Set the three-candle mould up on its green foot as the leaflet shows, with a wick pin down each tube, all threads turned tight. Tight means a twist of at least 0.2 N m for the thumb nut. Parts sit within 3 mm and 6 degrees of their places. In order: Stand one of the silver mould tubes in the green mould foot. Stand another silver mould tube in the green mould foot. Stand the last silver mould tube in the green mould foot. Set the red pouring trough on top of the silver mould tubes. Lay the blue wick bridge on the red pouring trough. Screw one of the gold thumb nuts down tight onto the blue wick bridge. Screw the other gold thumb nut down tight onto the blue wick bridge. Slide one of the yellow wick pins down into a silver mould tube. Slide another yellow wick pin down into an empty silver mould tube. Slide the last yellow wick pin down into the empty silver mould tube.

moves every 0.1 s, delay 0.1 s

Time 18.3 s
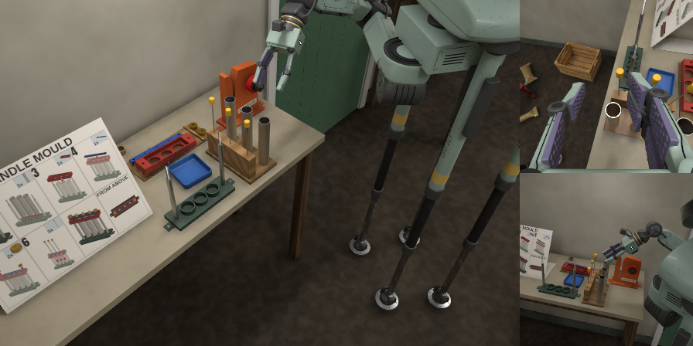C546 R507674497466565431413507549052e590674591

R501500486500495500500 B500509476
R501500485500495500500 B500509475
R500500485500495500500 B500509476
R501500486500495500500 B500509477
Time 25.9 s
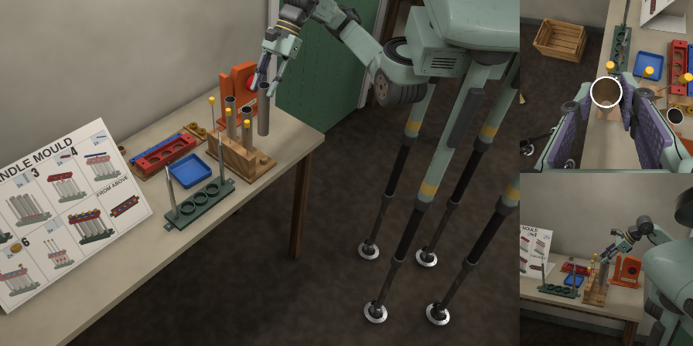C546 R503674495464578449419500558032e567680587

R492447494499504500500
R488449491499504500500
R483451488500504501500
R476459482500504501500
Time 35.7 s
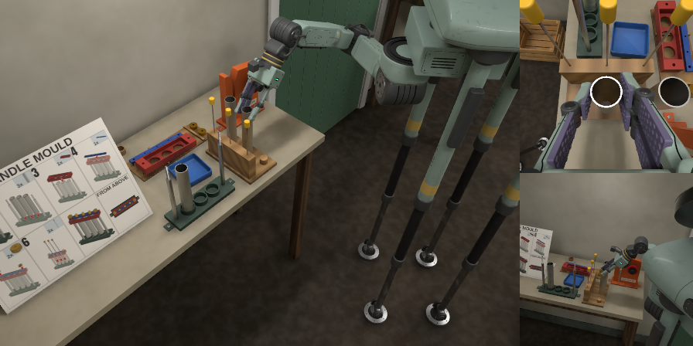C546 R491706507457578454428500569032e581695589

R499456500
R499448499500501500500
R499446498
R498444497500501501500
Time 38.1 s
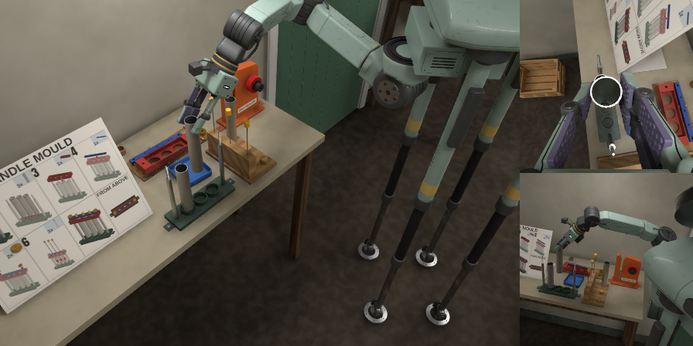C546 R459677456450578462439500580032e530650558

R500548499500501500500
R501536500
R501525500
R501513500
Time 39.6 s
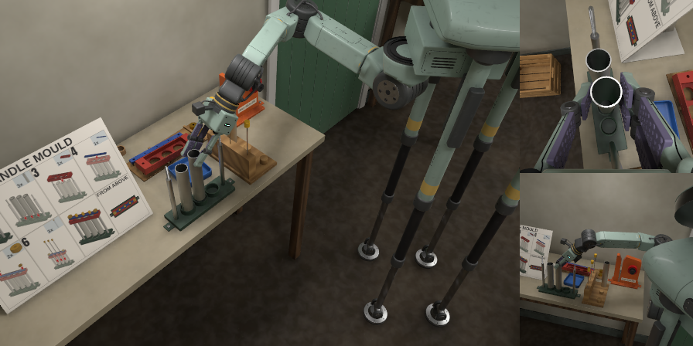C546 R459702456449578463440500580032e528661560

R501506499
R500500500500500500500
R499500501500500499500
R498500501
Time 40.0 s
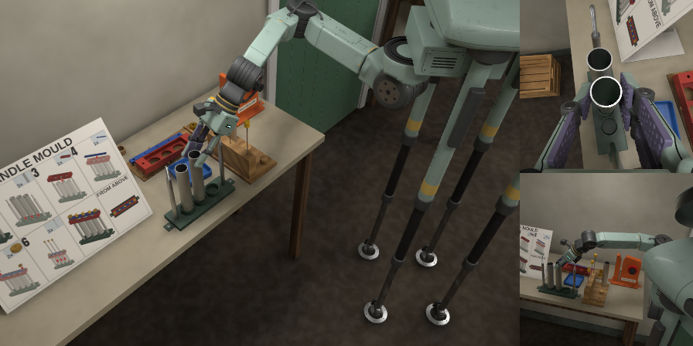C546 R459702456449577463440499580032e528661560

hold
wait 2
R500498501
R500496501500500500500
hold
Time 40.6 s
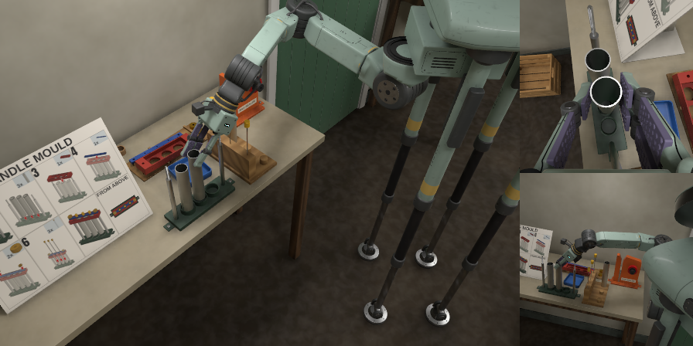C546 R458702456450578462440500580032e529661560

hold
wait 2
R500500500499500500500
R500502500
R500504500
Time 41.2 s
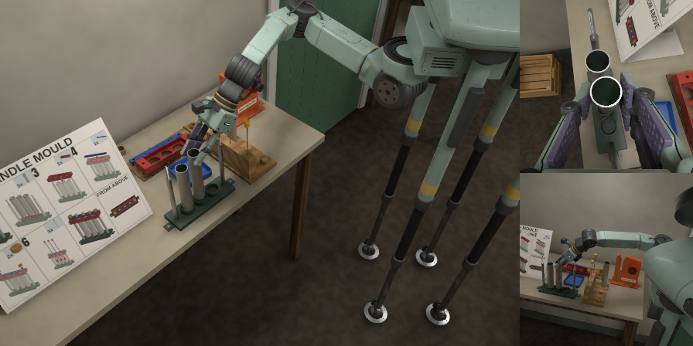C546 R458701456450578462440500580032e529661560

R500505500
R500506500
R501508499
R499500500
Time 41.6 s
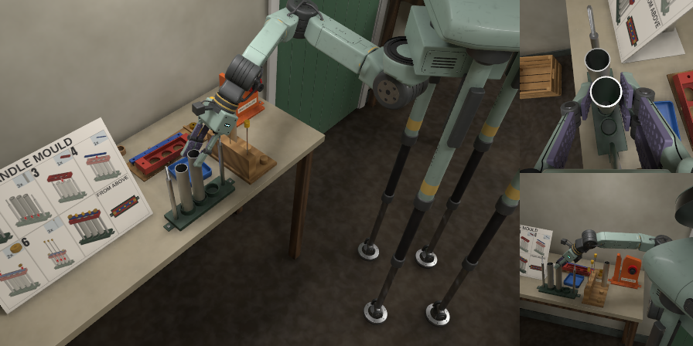C546 R458702456449577462440500580032e529662561

R498500501
hold
hold
hold
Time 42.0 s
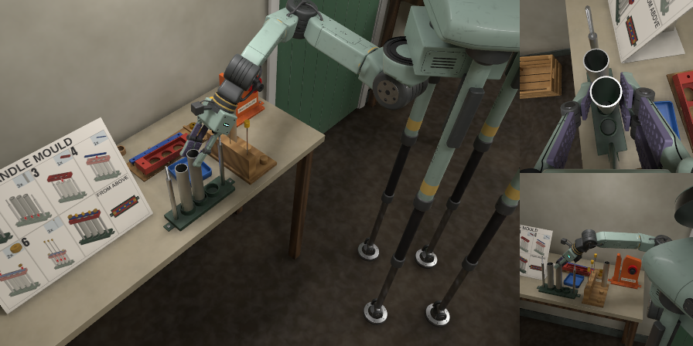C546 R458702456449577462440501580032e529662561

hold
R500498501
R500496501
hold
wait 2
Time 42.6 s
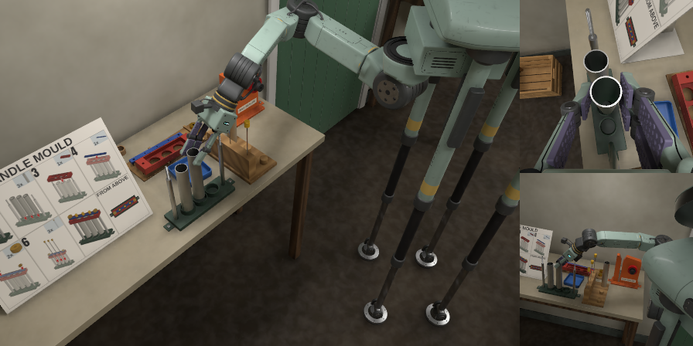C546 R458701456450577462440501580032e529661561

hold
R500500500499500500500
R500502500
R500504500
R500505499
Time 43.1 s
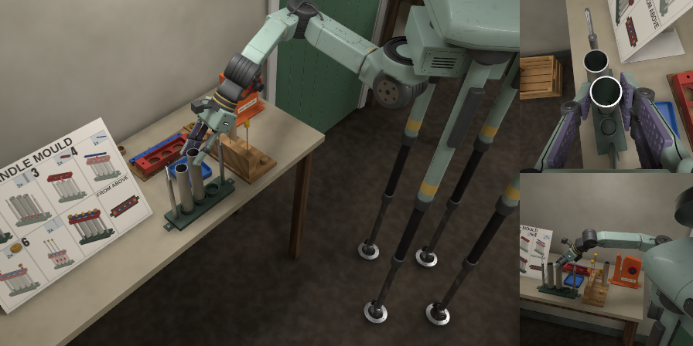C546 R458702456450577461440501580032e529662561

R500506499
R501508499
R499500501
hold
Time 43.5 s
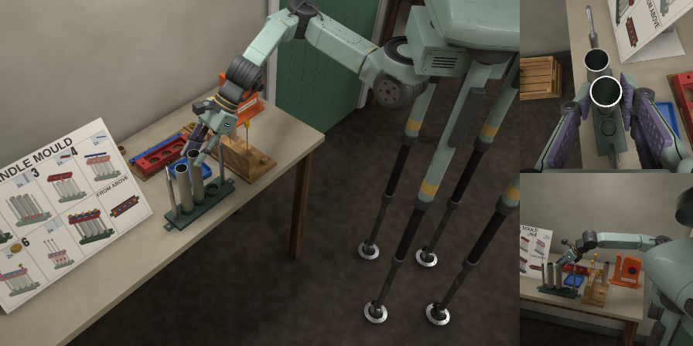C546 R458702456449577461440501580032e529662561

hold
hold
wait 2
R499498500
R500496500
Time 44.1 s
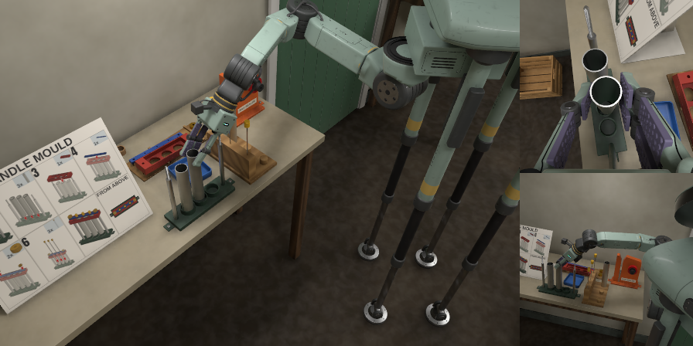C546 R458702456450577461440502580032e529662561

R502496498
R504498496500499501500
R503499497
hold
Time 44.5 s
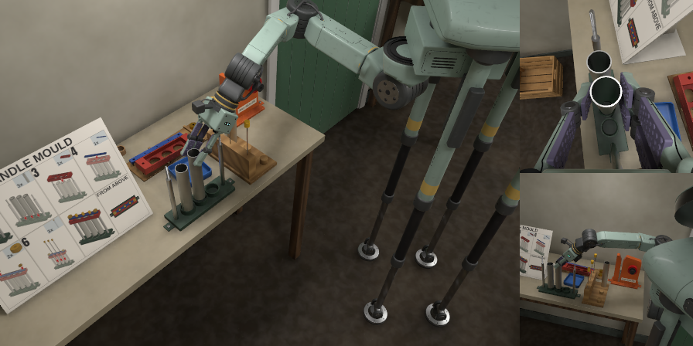C546 R459701455449577461440501580032e529662561

hold
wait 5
R500502500
R500504500
R500506500
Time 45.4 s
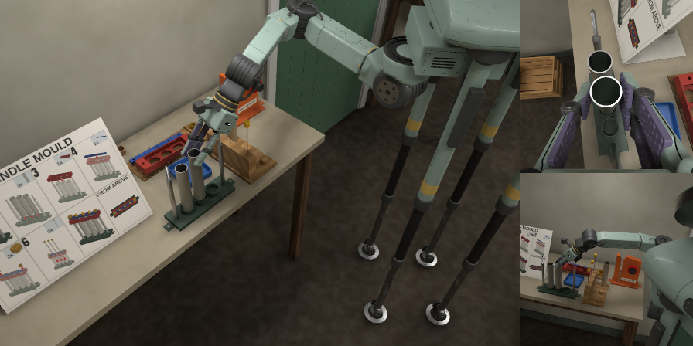C546 R459701455449577461440501580032e529662561

R500506500
R501505500
R501505499
R501505499
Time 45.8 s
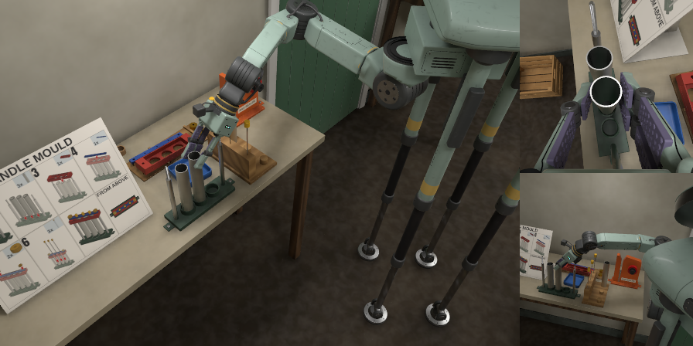C546 R459704455449577461440501580032e529663561

R501506499
R501506499
hold
R500501500499500499500
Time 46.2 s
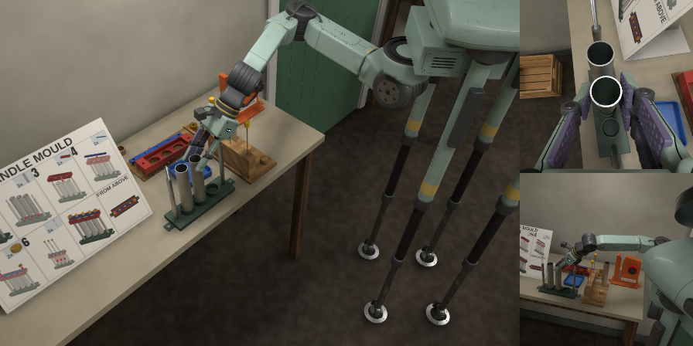C546 R459706455449577461440501580032e528664561

hold
hold
R501500499500500500515
hold
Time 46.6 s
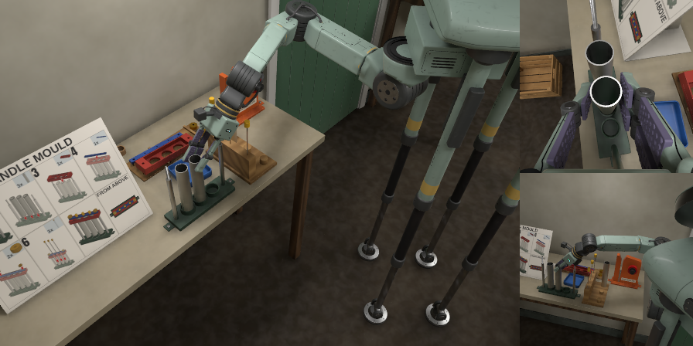C546 R459706455449577461440501580032e529664561

hold
hold
hold
hold
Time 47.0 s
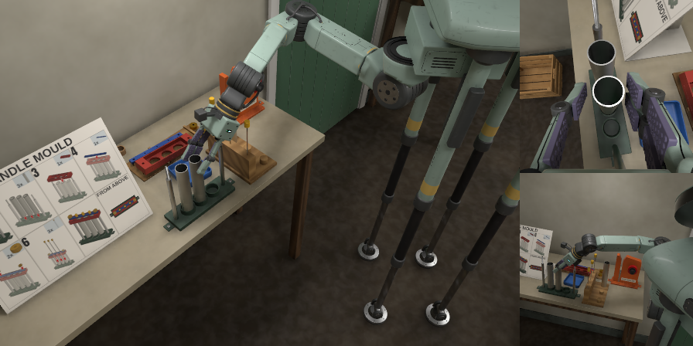C546 R459707455449577461440501580048e528664561

hold
hold
R500491500
R500480501500500500505
R501468503
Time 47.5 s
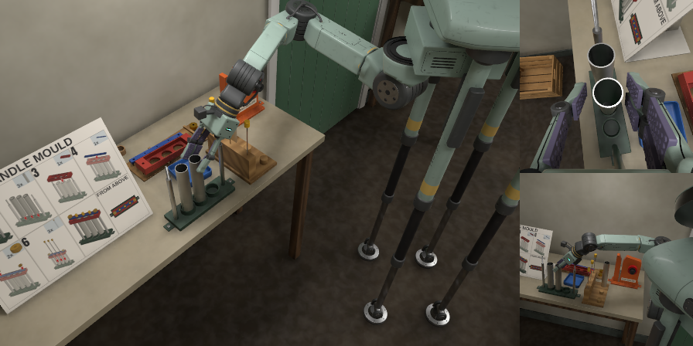C546 R459704455449577461440501580048e529664561

R503459507500501500500
R509459518500503499500
R514465529500505499500
R518477539500506500500
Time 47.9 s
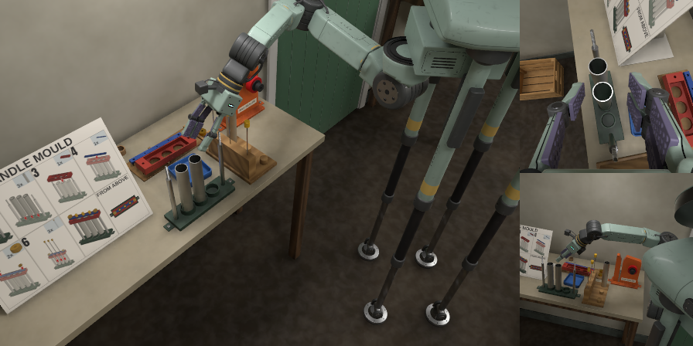C546 R462688461448577462442501582053e532656563

R520486544501507500500
R518494546501507500500
R515498546501507500500
R516500544500507499500
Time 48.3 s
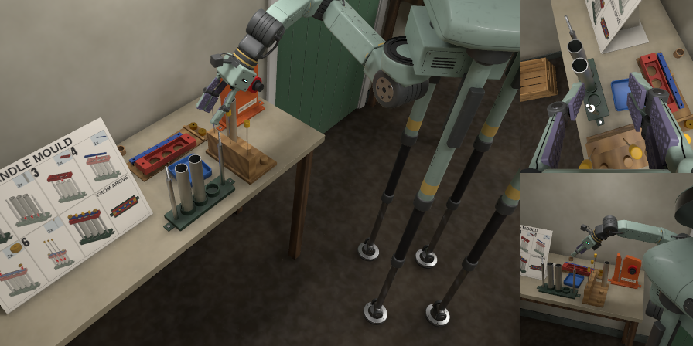C546 R469682479444577468451500587053e546654573

R519500541500506499500
R524501542500506499500
R527502543501507499500
R528503544501507500500
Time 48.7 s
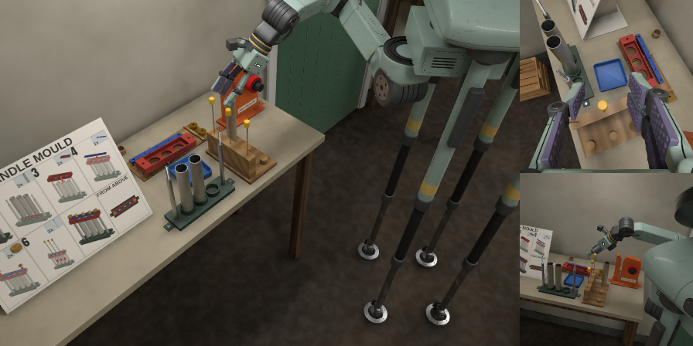C546 R478682497442577473459501591053e563657583

R527505543501507500500
R525511543500507499500
R520516539500506499500
R508522529
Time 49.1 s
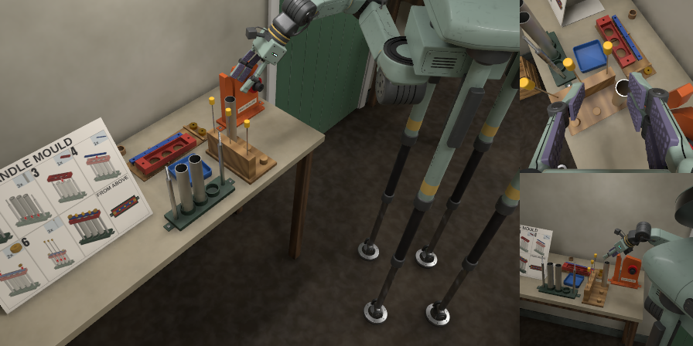C546 R489685515440577480469500595053e584663590

R497526517501502499500
R490523505
R490517499
R494508499
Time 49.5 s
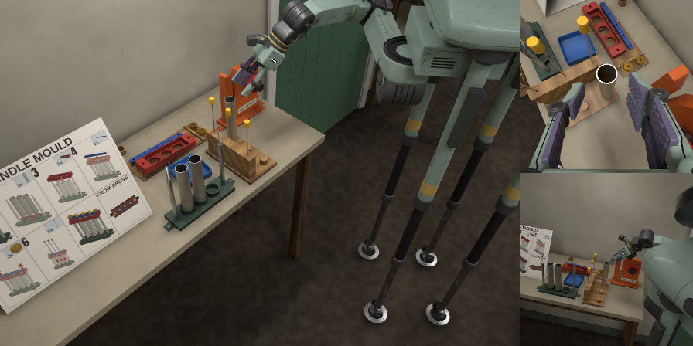C546 R488695521440578482471500596053e590670591

R498502500
hold
hold
R494508498
R488516496
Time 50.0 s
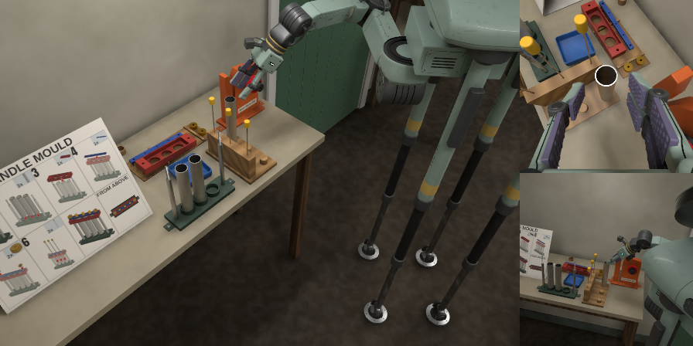C546 R487696521440578482471500596053e589671591

R484521495
R484521496
R487517496
R492511498
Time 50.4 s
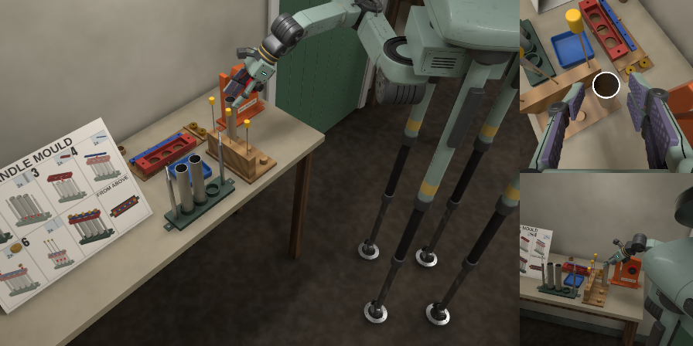C546 R481704519440578482471500596053e583674591

R496505499
hold
hold
R500500500500500500472
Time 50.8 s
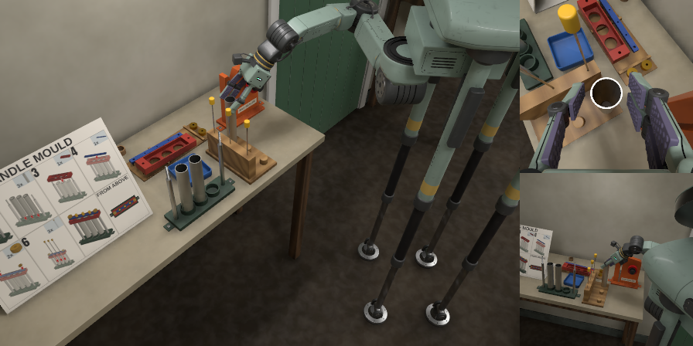C546 R478707519440578482471500596053e581675590

hold
hold
hold
hold
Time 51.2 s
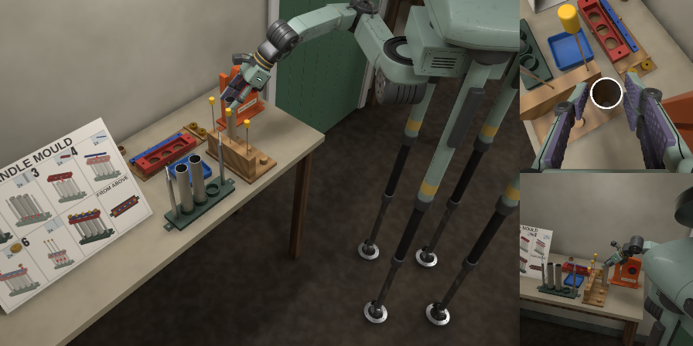C546 R478707519440578482471500596039e581675590

hold
hold
hold
R500500500500500500490
hold
